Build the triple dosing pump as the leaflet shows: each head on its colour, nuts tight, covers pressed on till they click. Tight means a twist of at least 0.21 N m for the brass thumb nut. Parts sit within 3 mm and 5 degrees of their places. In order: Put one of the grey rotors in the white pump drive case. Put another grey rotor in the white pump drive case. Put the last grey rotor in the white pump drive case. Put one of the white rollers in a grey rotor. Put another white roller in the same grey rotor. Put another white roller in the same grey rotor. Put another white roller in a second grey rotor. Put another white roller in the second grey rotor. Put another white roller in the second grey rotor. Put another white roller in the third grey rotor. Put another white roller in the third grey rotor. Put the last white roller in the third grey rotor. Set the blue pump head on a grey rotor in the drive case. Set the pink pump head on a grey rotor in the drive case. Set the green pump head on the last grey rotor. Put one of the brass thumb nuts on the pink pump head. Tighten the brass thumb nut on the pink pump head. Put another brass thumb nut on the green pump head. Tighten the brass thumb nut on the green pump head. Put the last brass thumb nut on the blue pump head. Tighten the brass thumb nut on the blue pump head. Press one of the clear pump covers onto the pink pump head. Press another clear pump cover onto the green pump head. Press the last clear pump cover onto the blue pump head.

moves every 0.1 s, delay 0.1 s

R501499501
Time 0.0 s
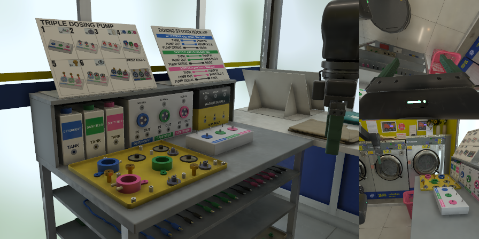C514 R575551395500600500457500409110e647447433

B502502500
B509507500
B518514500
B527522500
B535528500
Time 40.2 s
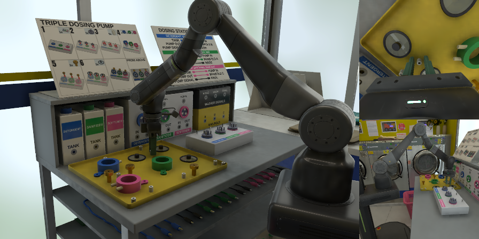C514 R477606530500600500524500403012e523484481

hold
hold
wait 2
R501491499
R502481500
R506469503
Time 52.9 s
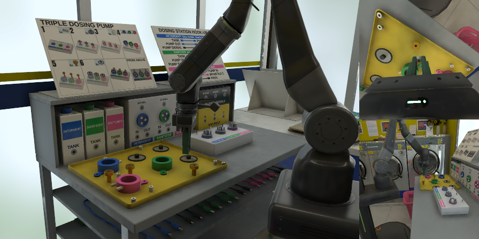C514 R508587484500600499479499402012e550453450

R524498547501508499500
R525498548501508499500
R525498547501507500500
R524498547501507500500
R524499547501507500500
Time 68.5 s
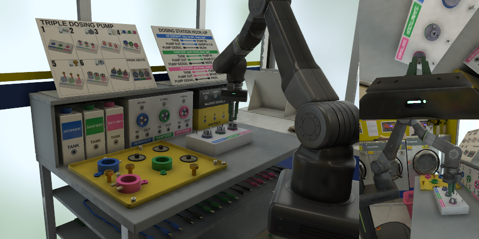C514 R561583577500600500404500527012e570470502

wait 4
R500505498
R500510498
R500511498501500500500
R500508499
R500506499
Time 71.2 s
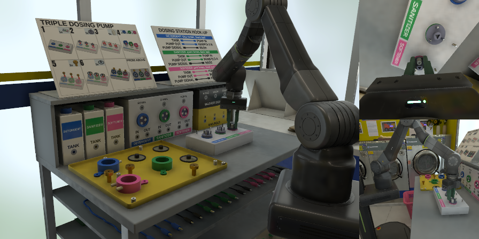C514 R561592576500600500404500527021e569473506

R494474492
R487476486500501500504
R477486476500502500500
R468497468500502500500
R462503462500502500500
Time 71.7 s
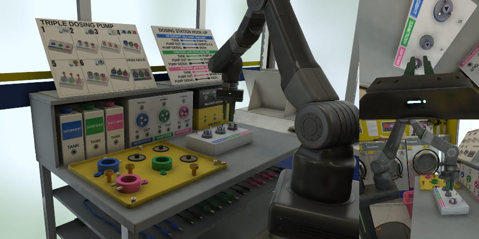C514 R554582569500600500404500529024e568467498

R460504461500502500500
R460505460500502500500
R460505461
R460505460500502501500
R460505460499502501500
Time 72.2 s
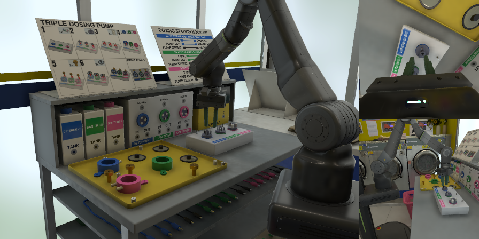C514 R532585549501600501405500532025e558463487

R460505460499502500500
R460505461500502500500
R460505461500502501500
R461504461500502501500
R461504461
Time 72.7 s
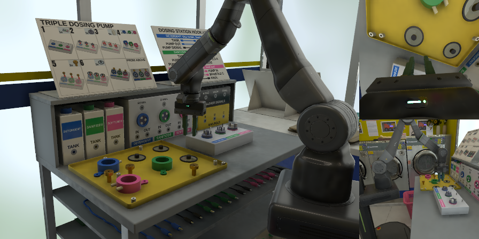C514 R510588528500600500407500536025e547462476

R460505460500502500500
R460505461
R460505461499502501500
R461505461499502501500
R461505461500502501500
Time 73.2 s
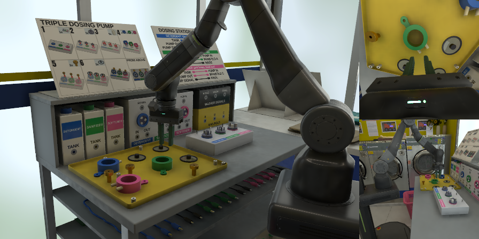C514 R488591508500600500408500539025e537464466

R460505461500502500500
R460505461
R460505462500502501500
R462505462
R465504465499502501500
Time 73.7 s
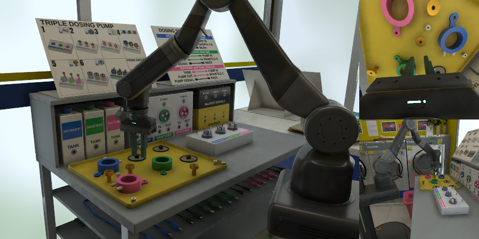C514 R467594487500600501409500542025e525470455

R469504470
R478503479500502500500
R486501487500502500500
R494500494
R499499498
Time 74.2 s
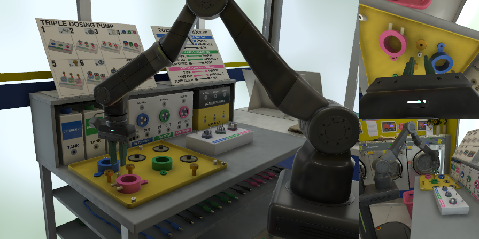C514 R454596475501600501411500545025e517475448

hold
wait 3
R502499501
R502499502
hold
hold
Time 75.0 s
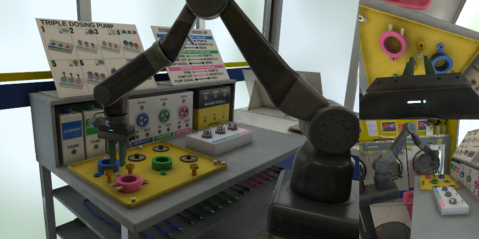C514 R454596475500600500411500545025e517475448

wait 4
R501506500
R501512500
R501519499
R501521499500500501500
R501518500
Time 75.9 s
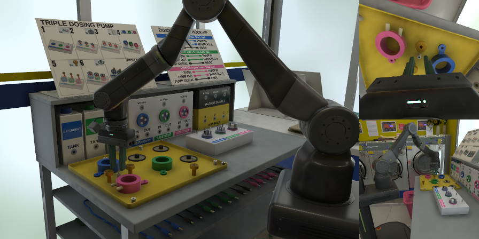C514 R454601475500600500411500545025e515478448

R501511500
R501505500
hold
hold
R500499500500500500475
hold
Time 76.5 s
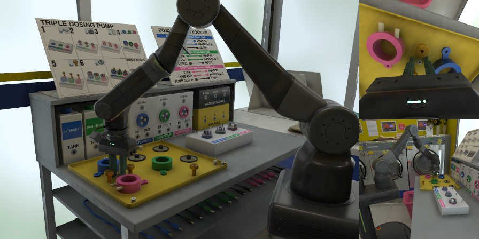C514 R454606475500600500411500545025e513481449

hold
hold
hold
hold
hold
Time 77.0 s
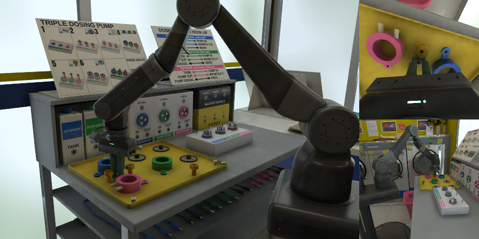C514 R454606475500600500411500545012e512481449

hold
R501491500
R502480501
R503469502
R507465505500499500500
R515472514500498500500
R525482523500498500500
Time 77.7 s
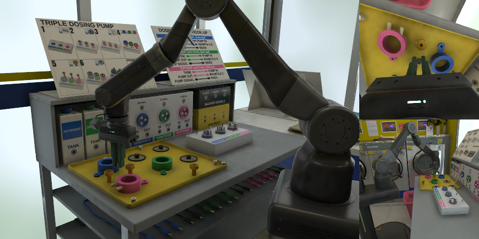C514 R455595476500600500411499545012e518474448

R534491531500498500500
R539494536500498500500
R540496537500498500500
R540496537500498499500
R540496537500498499500
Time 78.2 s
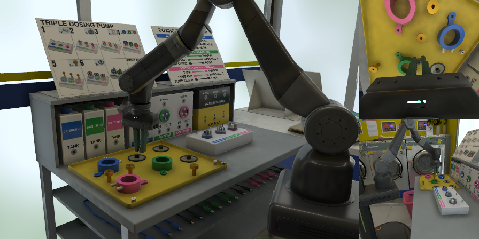C514 R474590494499600500409499541012e531466458

R540495537500498500500
R541496537501498500500
R540496537501498500500
R539496536500498499500
R540496536500498499500
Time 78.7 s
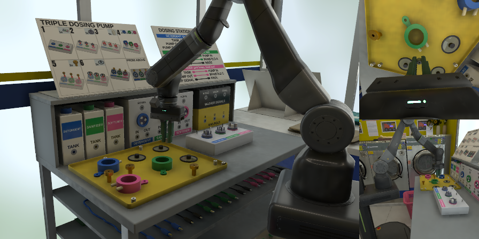C514 R495588514499600500407499537012e541462469

R540495537
R540495537501498500500
R540496537501498500500
R540496536501498500500
R540496536500498499500
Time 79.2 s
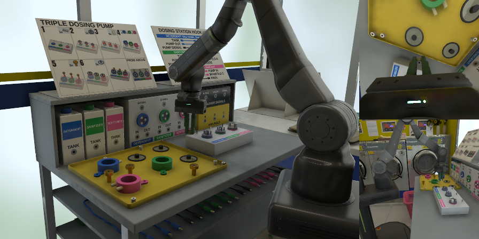C514 R516586534499600500406499534012e551461479

R540496536500498499500
R539496536501498500500
R539495535501498500500
R536495532
R530496527500498499500
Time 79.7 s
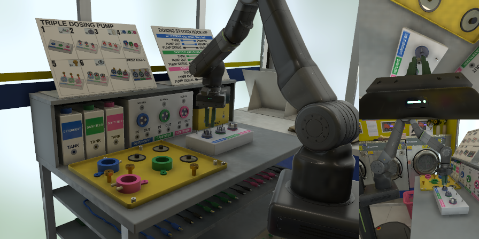C514 R535584552499600500405499531012e559463487

R522497519
R514498511501498500500
R507499504
R502499501
hold
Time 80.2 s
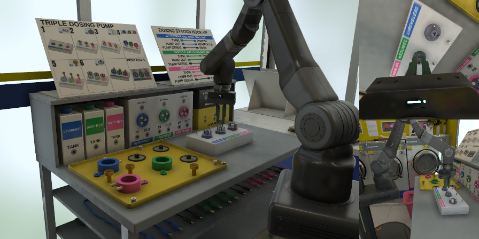C514 R546583561500600500404500528012e563464492

hold
hold
hold
R500499497
hold
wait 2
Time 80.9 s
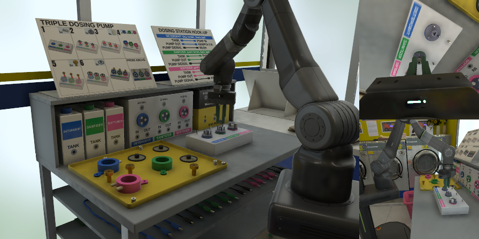C514 R546583561500600500404500528012e563464492

hold
R500499498
hold
R500499499
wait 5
R501505498
R501510498
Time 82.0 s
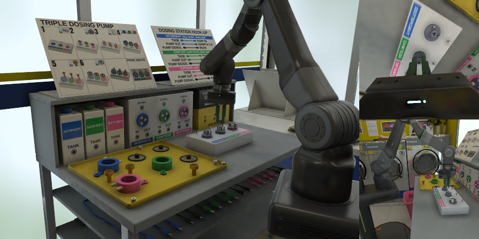C514 R545583561500600500404500528012e563464492

R501511498
R500509499
R500507499500499500500
R500505499
R501502499500500500500
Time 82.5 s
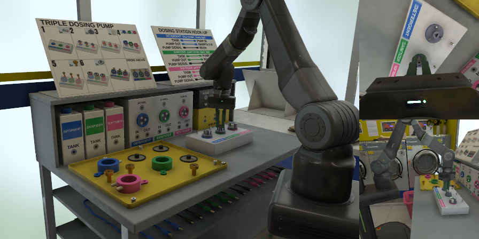C514 R545588561500600500404500527012e562467495

hold
hold
hold
R500503499
R500507498
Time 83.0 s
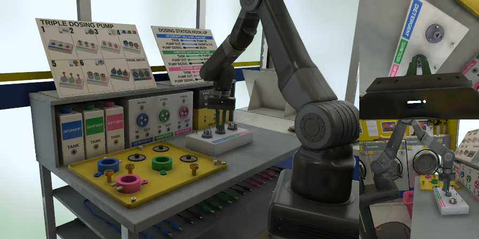C514 R546589561500600500404500527012e562467495

R500507498
R500503499500500500514
R501501499500500500509
R501500499
hold
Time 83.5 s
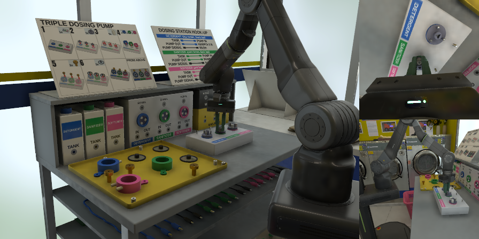C514 R546592561500600500404500527017e561468497

hold
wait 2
R500499499
hold
hold
R500490499
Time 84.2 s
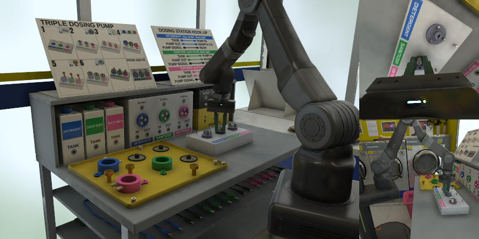C514 R546592561500600500404500527021e561468497

R499480498
R494475495501496500500
R485477492502492500504
R471487486502489500500
R460499480502489499500
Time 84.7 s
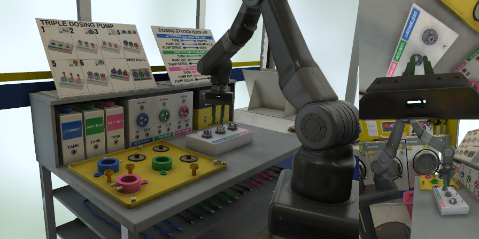C514 R539582558500600502402500518021e560464489

R454506477502488499500
R452507476502488500500
R451507476502489501500
R451508476502489501500
R451508476502488500500
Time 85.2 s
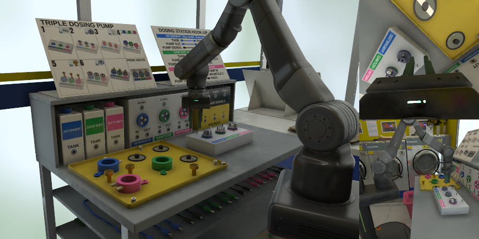C514 R516586547500600505400500499025e550465484

R451507476502488500500
R451507476502488501500
R451508476501488501500
R451508477501488501500
R451508477502489501500
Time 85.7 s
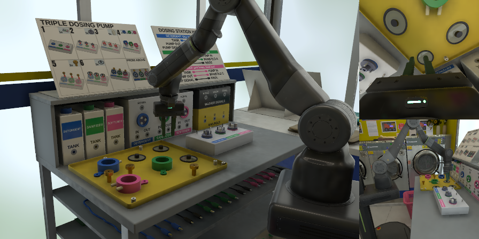C514 R489590535499600508403501476025e536470478

R451507476502489501500
R451507476502488501500
R451508477502488502500
R451508477502488502500
R451507476502489502500
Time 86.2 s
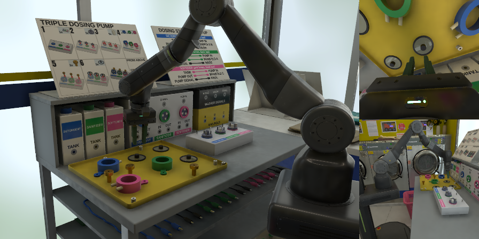C514 R459595522495599511411501454025e520480470

R452507476501489502500
R456507479501488501500
R462506483502488501500
R472504487502488502500
R483501491501489502500
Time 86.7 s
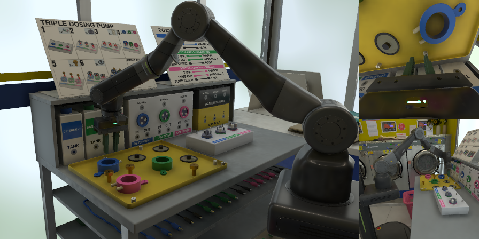C514 R438599512491599513422501438025e510489465

R493500496501493502500
R498500499
hold
hold
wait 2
R502499501
